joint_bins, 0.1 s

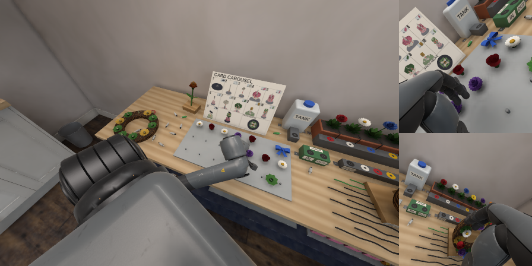R joints 29 79 2 127 74 -93 43, 520 -312 419, 0 0 -100, 100 0 0, 96, tips 17 -13 122, 29 106 123, 6 107 125, -18 107 121. L joints -6 17 -31 125 -12 -83 40, 465 151 85, 0 0 -100, -99 -12 0, 63, tips 17 -7 124, 27 -86 125, 6 -86 124, -13 -40 67. Torso joints 719. Base. Head 45 50. Camera 105 54 649, 46 46 -77, 71 -71 0

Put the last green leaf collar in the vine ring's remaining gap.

127 128 128 128 127 129 128 255 128 128 128 128 128 128 128 128 128 128 128 128 138 122 122 118 128 126 129 168 128 128 128 128 128 128 128 128 128 128 128 128 129 128 128 128 128 128
